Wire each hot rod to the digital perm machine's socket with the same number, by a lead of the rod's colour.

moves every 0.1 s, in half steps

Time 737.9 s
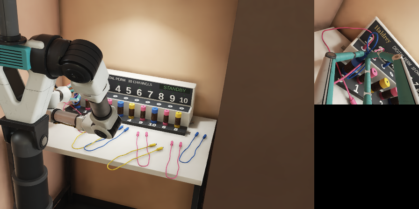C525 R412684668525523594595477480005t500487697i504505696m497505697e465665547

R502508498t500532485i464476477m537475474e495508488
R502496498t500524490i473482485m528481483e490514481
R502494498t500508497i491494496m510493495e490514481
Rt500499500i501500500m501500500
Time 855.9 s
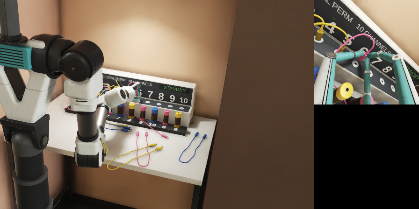C525 R492679667530527591595482474006t500486698i504505696m496505698e454679514

R500512500500500496500
R500522500
R500524500500500496500
R498528500
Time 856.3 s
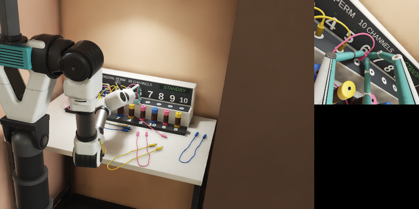C525 R492683667531527591594480474006t500486698i504505696m496505698e452679514

R496526500
R496520500
R498516498
Rt500521492i478485488m523484487
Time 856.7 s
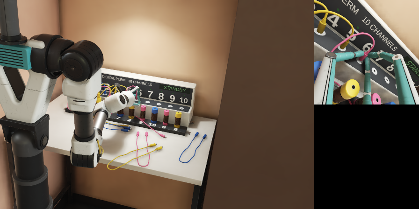C525 R492685667531526592594480474006t500486697i505506696m496505697e450679514

R500510498t500524491i474483486m526482485
Rt500527489i471481483m529480482
hold
hold
R502512498t500534485i463476476m537475475
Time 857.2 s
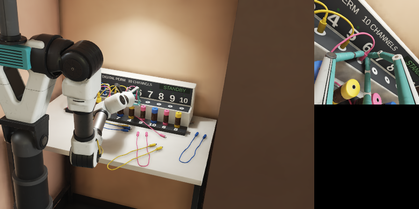C525 R492686667531526592594480474005t500487697i504506696m497505697e450679514

R504516496t500535483i461475474m539474473
R506520497t500536483i460475473m539474472
R504524496
R504522498i462474475m540473472e500502498
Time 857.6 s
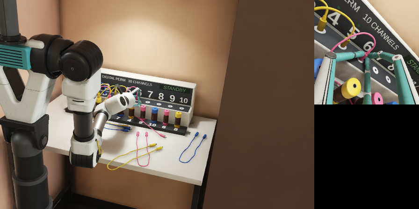C525 R492687667530525592595480474005t500487697i504507696m497505697e450679514

R502522496e500502498
R502524496e500502498
Re498500498
hold
Ri462473474
